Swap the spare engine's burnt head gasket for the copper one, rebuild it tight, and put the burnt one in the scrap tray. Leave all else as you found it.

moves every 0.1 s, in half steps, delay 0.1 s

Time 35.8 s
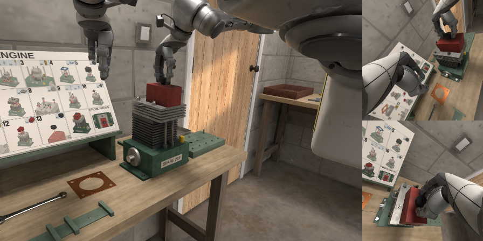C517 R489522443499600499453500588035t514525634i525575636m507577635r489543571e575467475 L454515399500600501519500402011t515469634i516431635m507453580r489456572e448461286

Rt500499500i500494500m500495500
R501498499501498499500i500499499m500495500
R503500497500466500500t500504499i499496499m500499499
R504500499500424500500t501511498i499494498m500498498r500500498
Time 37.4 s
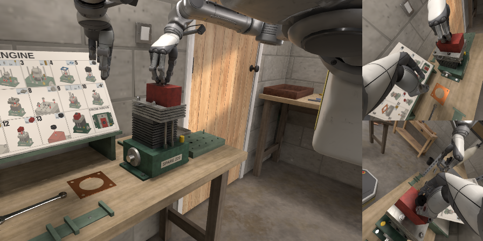C517 R489522444499600500457500410028t515528634i527572636m506573636r489545562e584477480 L455515400500600500519500402011t515469634i516431635m507453580r489456572e448461286

R503498500500500497500t500499500i500501500m500501500
R504498502501556499500e542486518
R504498502501592499500t500499500i500501500m500501500
R506498500500604500500t500499500
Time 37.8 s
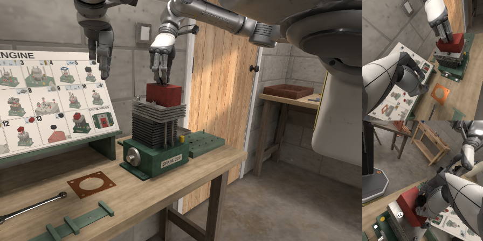C517 R489522444500600500462500407031t515526634i527573636m506574636r489545562e582477479 L455515400500600500519500402011t515469634i516431635m507453580r489456572e448461286

R504498502500606503500t499496500i499502500m500504500
R503498500500604503500t499495500i499507499m500505500r500499503
R504498496500602503500i498507498m500504499r500499506
R503498494500604503500t500499500i499504499r500499506e499510501
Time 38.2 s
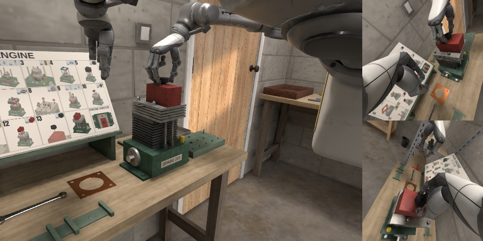C517 R489522444502600501406502467040t514522634i526579636m506579636r489544564e596469483 L455515400500600500519500402011t515469634i516431635m507453580r489456572e448461286

R502498496500610503500i499500500r500500505
R501498499500612503500i500499500
R501498499501614501500i500498500r500500502
R500498497503614500500e408494464
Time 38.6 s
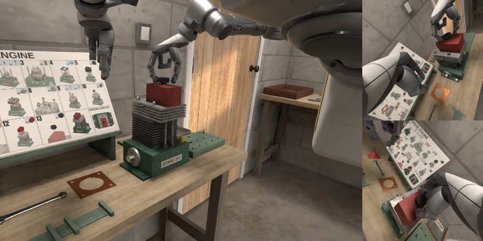C517 R490522444501600499406501535042t514522634i525581635m506580635r489544570e591472482 L455515400500600500519500402011t515469634i516431635m507453580r489456572e448461286

R500498497503610500500i500500501
R501496499503572500500t501504500i500498500m500496500
R503496500504526499500i500495500
Rt501504500i500495500m500496500
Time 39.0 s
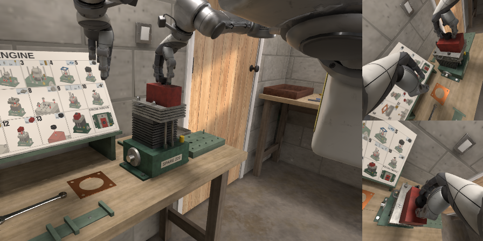C517 R489522443499600499452501588040t514523634i525579636m506579635r490543571e575471476 L454515399500600500519500402011t515469634i516431635m507453580r489456572e448461286

R506498500501498499500t501504500i500496500m500496500
Rt500499500i500495500m500496500
Ri500495500m500496500
Ri501500500m500496500
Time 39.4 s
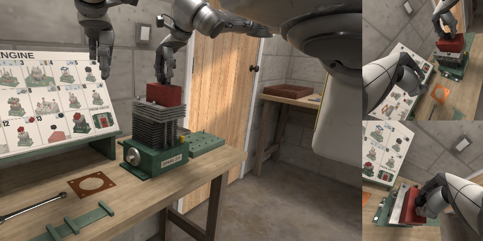C517 R490522444500600500453500588031t515526634i525574636m506573635r490543571e574471475 L455515400500600500519500402011t515469634i516431635m507453580r489456572e448461286

Rt500503500i500498500m501500500
R504498499500502500500t501509499i499496499m500498499r500500498
R503498500500504500500t501511498i499494498m500497498r500500497
R501498499500504500500t500509498m500496498r500500497
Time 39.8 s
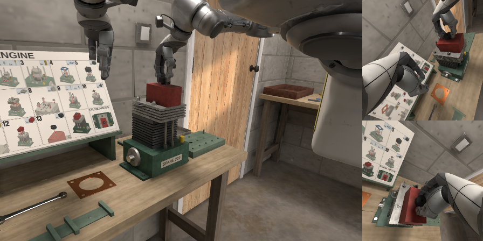C517 R490522444500600500454500589029t515527634i526572636m507572635r490543569e573471475 L455515400500600500519500402011t515469634i516431635m507453580r489456572e448461286

R503498500500500500500t501510498i499493499m500495499r500500497
R503498500499480501500t500511498r500500497
R503498500499438501500t500510498r500500497e553502527
R503500500500404500500t500510498r500500497
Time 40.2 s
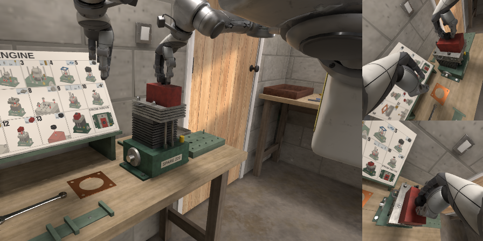C517 R489522444500600500445501583028t515527634i525572636m507571635r490543566e575471475 L454515400500600501519500402011t515469634i516431635m507453580r489456572e448461286

R504500499501388501500t500511497r500501497
R504500499499386501500t500512497i500493498m500495498r500501497e580508529
R504500499499388501500t500513497i499492498m500494498
R504498499497390503500t500513497i499491498m500493498r500501498
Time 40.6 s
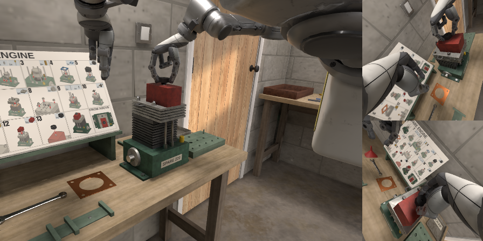C517 R489522444501600501402501518028t515528634i526572636m507571635r490544562e591471482 L455515400500600500519500402011t515469634i516431635m507453580r489456572e448461286

R504500499497396500500t500513497
R503500500497400500500t500513497i499491497r499502499
R503500500497398500500t500513497
R504500499497394500500t500513497
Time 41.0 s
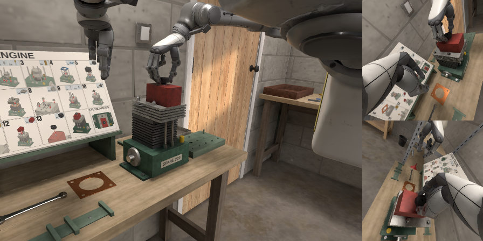C517 R489522444500600501416501446027t515528634i526572636m507571635r489546560e595470483 L455515399500600501519501402011t515469634i516431635m507453580r489456572e448461286

R504498499499390499500t500513497
R504498499499394499500t500510498i499492498m500494498
R504498499499432499500t500504499i500497499m500498499
R506498500500482497500t500499500i500501500m500501500
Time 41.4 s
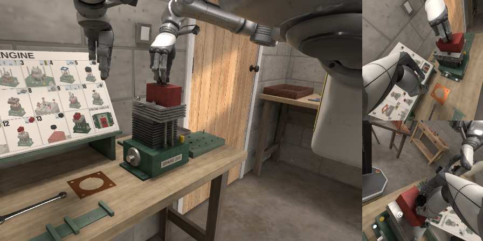C517 R489522444499600500475500403028t515528634i526572635m507571635r489547560e581477479 L454515400500600500519500402011t515469634i516431635m507453580r489456572e448461286

R507498502500540497500e531486512
R506498500500584497500t500499500
R506498500500604500500i500501500m500501500
R506498500501606501500t500498500i500502500m500501500
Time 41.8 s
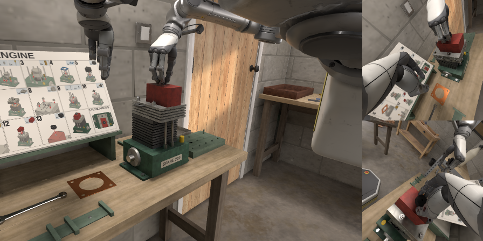C517 R489522444501600501443501418032t515526634i526574636m507574636r489547560e585475481 L455515400500600500519500402011t515469634i516431635m507453580r489456572e448461286

R504500499499602501500t499495500i499506500m500506499r500499503
R503498497497598503500t499496500m500506499r500499505
R504498496500600503500i500503500m500504500r500499506e510510505
R503498494500606503500r500499506
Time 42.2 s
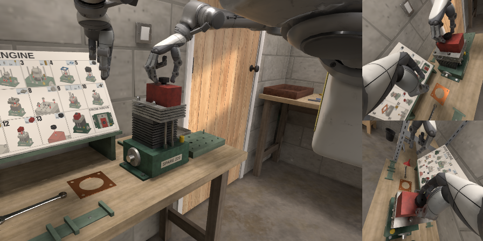C517 R490522444501600500403501478042t514522634i525580636m507580635r489546564e596468483 L455515400500600500519500402011t515469634i516431635m507453580r489456572e448461286

R500498497500612503500i500499500m500499500r501499505
R500498497501614501500m500499500r501498504e428502477
R500498497503614500500
R500498497503614500500e401490456
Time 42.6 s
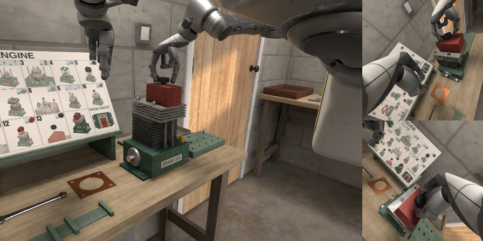C517 R490522444500600499416501555042t514522634i525580636m507580635r490544571e588470481 L455515400500600500519500402011t515469634i516431635m507453580r489456572e448461286

R501498499503590500500t500502500i500496500m500497500
R503496497504544499500t501504500i500494500m500495500
R504498499i500494500m500495500
R504498502501504499500t501504500i500494500m500495500
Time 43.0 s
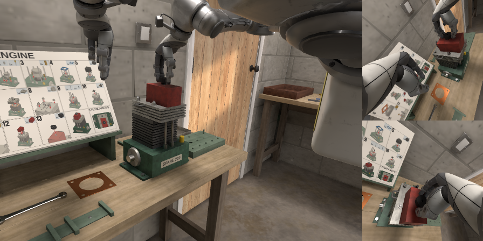C517 R489522443500600500453500588035t514525634i525575636m507576635r490543571e574469475 L454515399500600500519500402011t515469634i516431635m507453580r489456572e448461286

R504498502500504500500i500497500m500495500
R501498499500498500500t500499500i500500499m500495500
R503500497500474500500m500498500
R504500499500434500500t500505499i499495499m500498499e554506528
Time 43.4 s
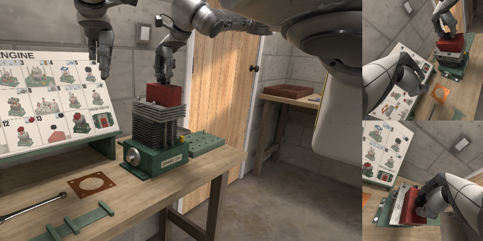C517 R489522444500600500452500588031t514525634i526573635m507572636r490543571e574469475 L455515400500600500519500402011t515469634i516431635m507453580r489456572e448461286

R504498499500402500500t501511498i499492499m500495498r500500497
R506498500499388501500t501515497i499490498m500493497e585512535
R506498500499386501500t501513497r500500497
R504498499497388503500t501512498r500500497
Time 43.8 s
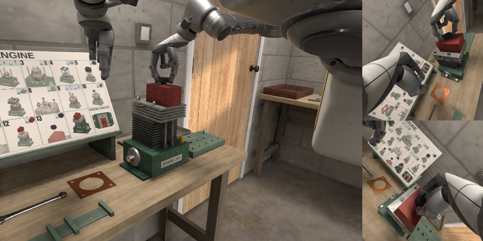C517 R489522444501600501407501536028t515528634i526572636m507571635r490543569e587470481 L455515400500600500519500402011t515469634i516431635m507453580r489456572e448461286

R504498499497390503500t500512498r500500497
R504498502499396501500t500512497r500500497
R504500502499400501500t500512497r500501497
R504500502497398500500t500512497r500501497e461546493
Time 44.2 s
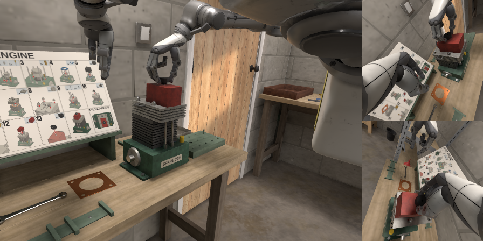C517 R489522444500600502409501460027t515528634i526572636m507572635r490543565e596468483 L455515400500600500519500402011t515469634i516431635m507453580r489456572e448461286

R503500500497392500500t500512497i498490498r500501497
R503498500499386499500t500512497
R504498499499398499500t500508498i499493498m500495498
R504498499499440499500t500502499i500498499m500498499r500500501
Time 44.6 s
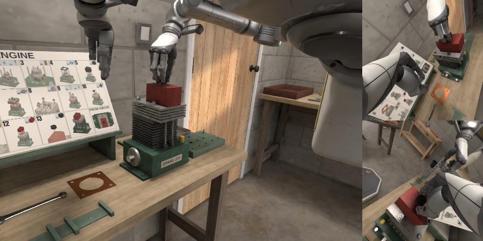C517 R489522444499600501464500407028t515528634i526573636m507572635r490544561e584477480 L455515400500600500519500402011t515469634i516431635m507453580r489456572e448461286

R506498500500494497500t500499500i500501500m500501500
R506498503500552497500
R506498503500592500500i500501500m500501500e571476529
R506498500500606500500t500499500m500501500
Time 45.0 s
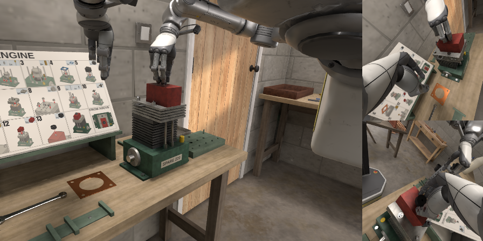C517 R489522444500600500456501410031t515527634i526574636m507574635r490544562e582478479 L455515400500600501519501402011t515469634i516431635m507453580r489456572e448461286

R504498499500608500500t499497500i500503500m500502500
R503498497500606503500t499495500i499506499m500505499r500499503
R503498497498604504500i499506499r500499506e525496506
R503498497498606504500i499502500m500503500r500499506
